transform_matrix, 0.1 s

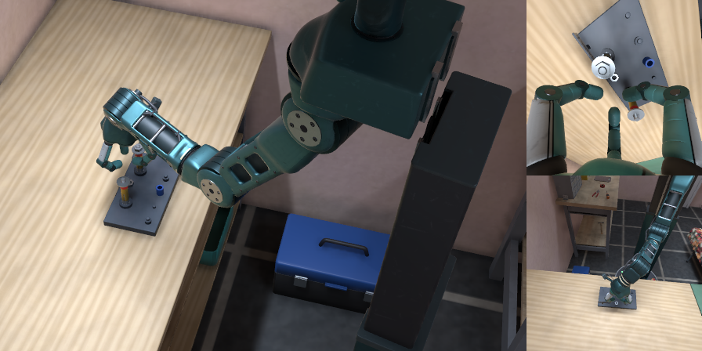R 558 -160 95, 0 1 -100, -65 76 0, 30, tips 0 -26 137, 19 11 136, -19 11 136. Base. Camera -150 828 1432, 24 -61 -75, -91 -42 5
matrix: -0.764 -0.645 0.001 0.558 -0.645 0.764 0.006 -0.160 -0.004 0.004 -1.000 0.095; gripper: 0.030; thumb: 0.000 -0.026 0.137; index: 0.019 0.011 0.136; middle: -0.019 0.011 0.136
base: 0.000 0.000 0.000

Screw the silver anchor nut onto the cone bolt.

matrix: -0.765 -0.644 0.001 0.558 -0.644 0.765 0.005 -0.160 -0.005 0.003 -1.000 0.095; gripper: 0.028; thumb: 0.000 -0.023 0.137
